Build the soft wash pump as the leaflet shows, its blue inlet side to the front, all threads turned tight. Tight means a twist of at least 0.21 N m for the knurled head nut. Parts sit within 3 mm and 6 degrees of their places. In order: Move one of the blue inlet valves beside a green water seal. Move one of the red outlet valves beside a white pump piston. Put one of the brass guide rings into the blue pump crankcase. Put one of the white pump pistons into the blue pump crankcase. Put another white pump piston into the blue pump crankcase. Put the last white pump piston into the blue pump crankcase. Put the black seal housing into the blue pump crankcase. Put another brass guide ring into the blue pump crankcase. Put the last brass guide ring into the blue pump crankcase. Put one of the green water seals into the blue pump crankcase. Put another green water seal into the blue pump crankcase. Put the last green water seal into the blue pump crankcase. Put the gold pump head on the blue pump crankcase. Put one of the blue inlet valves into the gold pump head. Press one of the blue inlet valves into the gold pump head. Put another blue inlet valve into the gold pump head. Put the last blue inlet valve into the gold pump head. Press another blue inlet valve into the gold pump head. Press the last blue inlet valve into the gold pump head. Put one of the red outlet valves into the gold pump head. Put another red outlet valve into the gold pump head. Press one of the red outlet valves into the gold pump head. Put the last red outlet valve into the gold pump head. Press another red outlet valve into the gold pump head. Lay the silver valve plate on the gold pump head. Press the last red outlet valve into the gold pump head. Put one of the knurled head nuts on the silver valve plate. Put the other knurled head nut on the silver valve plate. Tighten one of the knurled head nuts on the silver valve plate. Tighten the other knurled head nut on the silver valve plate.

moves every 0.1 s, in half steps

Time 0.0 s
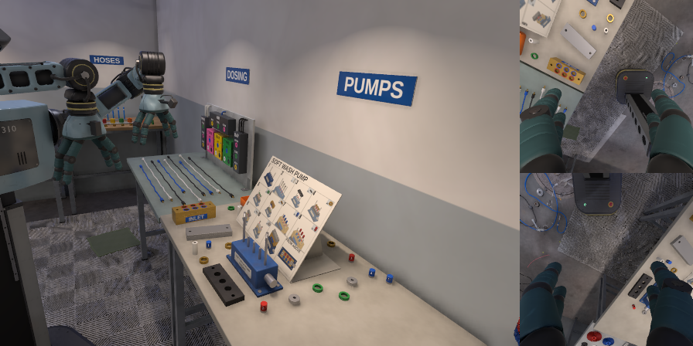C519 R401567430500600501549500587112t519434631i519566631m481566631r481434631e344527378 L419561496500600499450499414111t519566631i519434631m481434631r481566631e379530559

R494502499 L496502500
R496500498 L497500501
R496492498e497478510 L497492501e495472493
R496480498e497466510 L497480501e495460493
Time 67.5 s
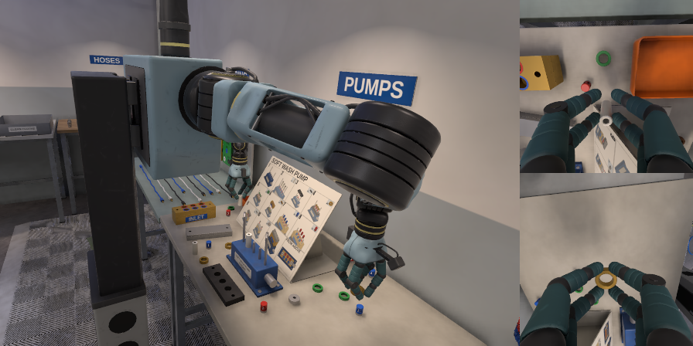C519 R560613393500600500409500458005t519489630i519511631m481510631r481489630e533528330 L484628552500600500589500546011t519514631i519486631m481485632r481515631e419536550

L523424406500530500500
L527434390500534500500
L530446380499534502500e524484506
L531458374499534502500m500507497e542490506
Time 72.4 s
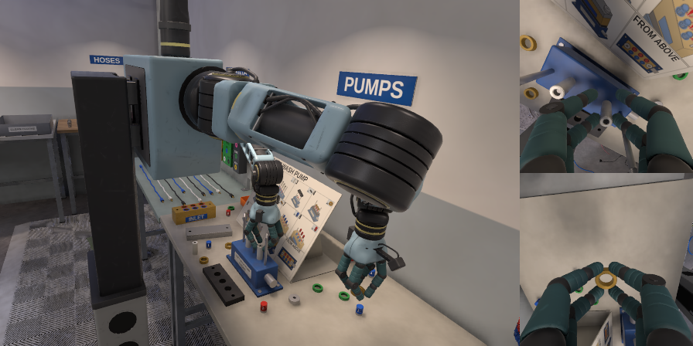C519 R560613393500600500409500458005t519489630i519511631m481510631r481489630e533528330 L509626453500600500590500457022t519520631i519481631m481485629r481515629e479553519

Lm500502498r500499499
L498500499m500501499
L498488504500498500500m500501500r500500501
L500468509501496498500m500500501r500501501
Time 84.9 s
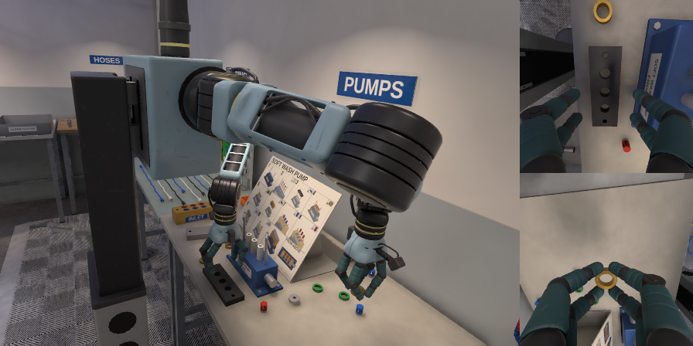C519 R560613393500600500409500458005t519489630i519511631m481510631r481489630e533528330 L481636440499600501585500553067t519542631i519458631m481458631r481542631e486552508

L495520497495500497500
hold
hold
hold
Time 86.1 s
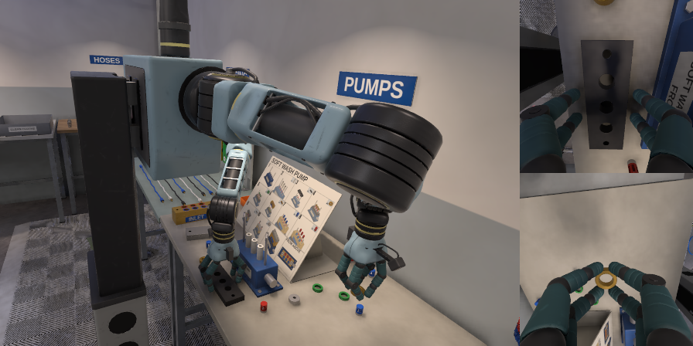C519 R560613393500600500409500458005t519489630i519511631m481510631r481489630e533528330 L481649439500600500585500553067t519542631i519458631m481458631r481542631e483559505

Lt500497500i500505500m500505500r500495500
L498508499t500485498i500522497m500523497r500478497
Lt500495500i500505500m500505500r500495500
Lt500495500i500499500m500500501r500501500
Lt500488498i500519496m500518496r500480496
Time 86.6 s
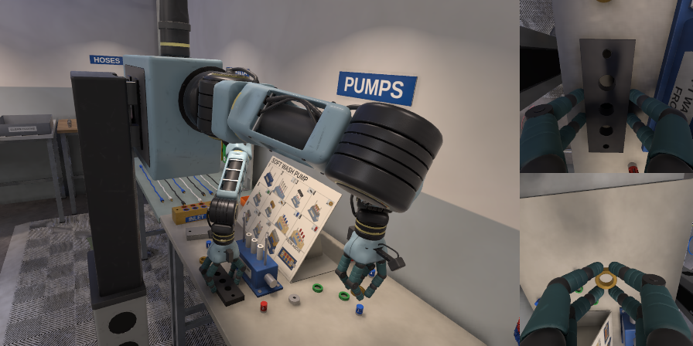C519 R560613393500600500409500458005t519489630i519511631m481510631r481489630e533528330 L481650439500600500585500553053t519535631i519465631m481465631r481535631e483560505

Lt500475493i500539486m500538486r500461486
Lt500466487i500552474m500551474r500449474
Lt500469489i500549477m500548477r500452477
L500498500t500472491i500545480m500545480r500456480
L500492500t500474492i500542482m500542482r500459482
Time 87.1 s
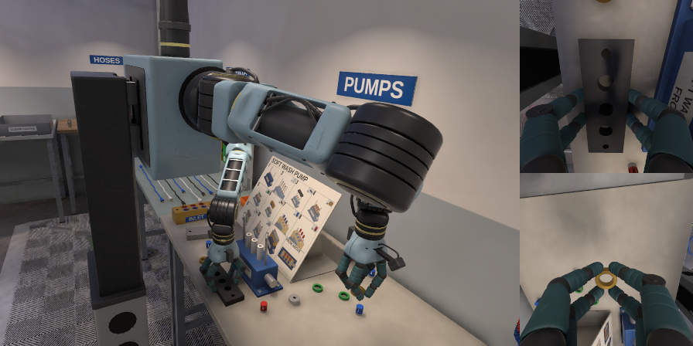C519 R560613393500600500409500458005t519489630i519511631m481510631r481489630e533528330 L481650439500600500585500553049t519532630i519467631m481467631r481532631e483560505

L500482500t500475493i500540484m500540484r500461484
L498472499t500477493i500539485m500539485r500462485
L498466499t500477494i500538486m500538486r500463486
L497468501
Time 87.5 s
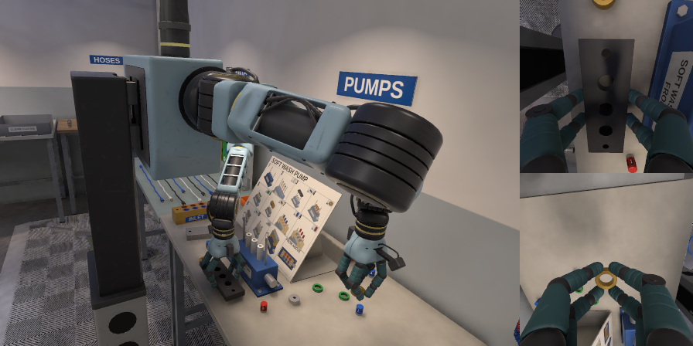C519 R560613393500600500409500458005t519489630i519511631m481510631r481489630e533528330 L481645439500600500585500553049t519532630i519467631m481467631r481532631e484558506

L498476499t500478494i500537487m500537487r500464487
hold
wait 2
L497500501
hold
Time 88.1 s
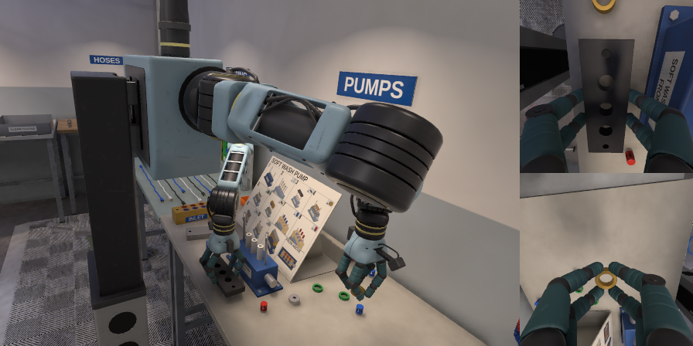C519 R560613393500600500409500458005t519489630i519511631m481510631r481489630e533528330 L481643439500600500585500553049t519532630i519467631m481467631r481532631e484556507

hold
L501480503
L505454507
L514422521500502500500
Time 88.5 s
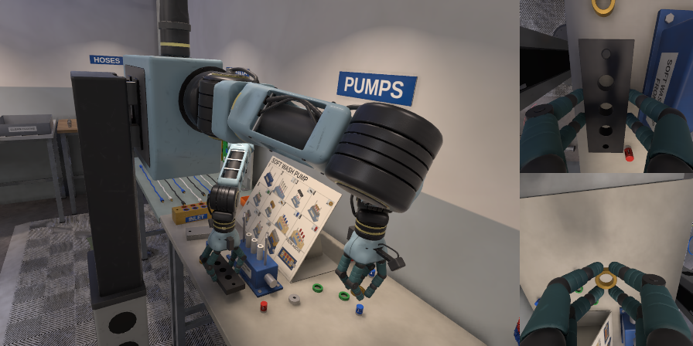C519 R560613393500600500409500458005t519489630i519511631m481510631r481489630e533528330 L481640440500600500585501553049t519532630i519467631m481467631r481532631e484555508

L524400536e514412550
L533386545
L539382550500502500500
L543382550
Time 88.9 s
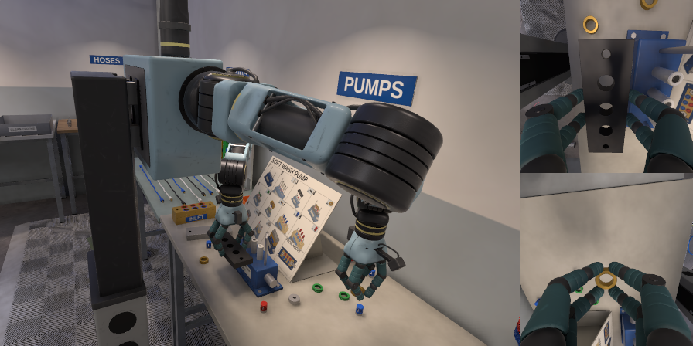C519 R560613393500600500409500458005t519489630i519511631m481510631r481489630e533528330 L486622446500600499585500552049t519532630i519467631m481467631r481532631e485542517

L550382547
L557386542501502498500
L562398537503504499500
L558440531
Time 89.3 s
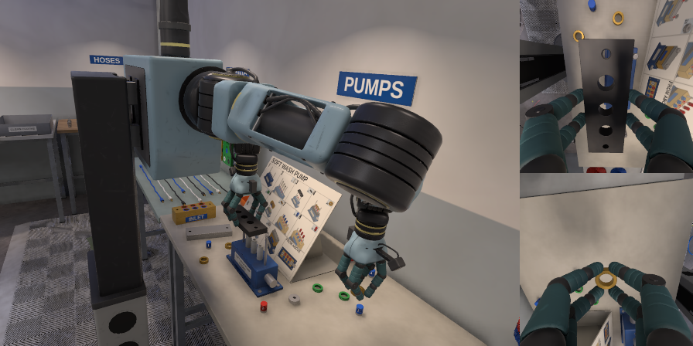C519 R560613393500600500409500458005t519489630i519511631m481510631r481489630e533528330 L495603454500600500586500551049t519532630i519467631m481467631r481532631e482530526

L549484524500502500500
L533520515
L516536508
L505532503
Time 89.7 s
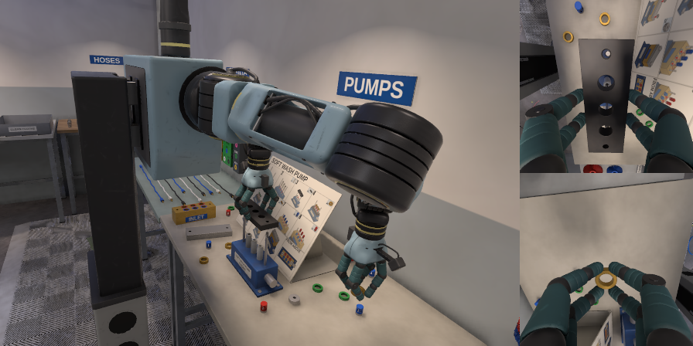C519 R560613393500600500409500458005t519489630i519511631m481510631r481489630e533528330 L502603457500600500587500550049t519532630i519467631m481467631r481532631e482529527

hold
hold
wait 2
L499502502
hold
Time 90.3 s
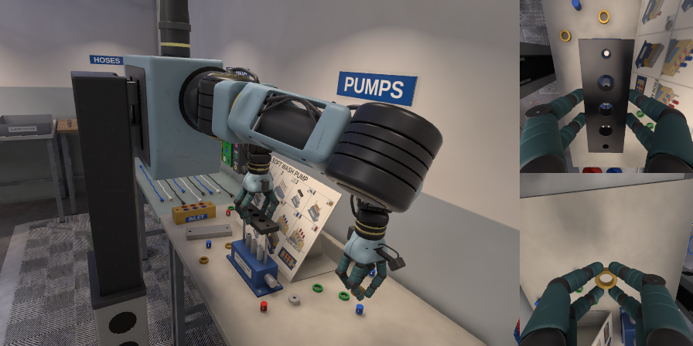C519 R560613393500600500409500458005t519489630i519511631m481510631r481489630e533528330 L502605457500600500587500550049t519532630i519467631m481467631r481532631e482531526

L499506502
L497508501
L497512501
L497514501
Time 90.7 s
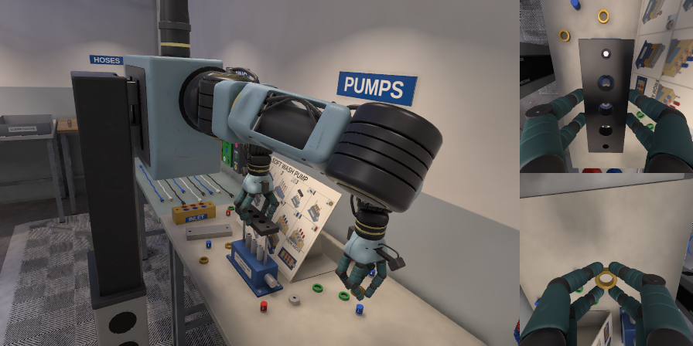C519 R560613393500600500409500458005t519489630i519511631m481510631r481489630e533528330 L502606457500600500587500550049t519532630i519467631m481467631r481532631e482531526

L497518501e501484503
L497522501
L497522501
L497522501
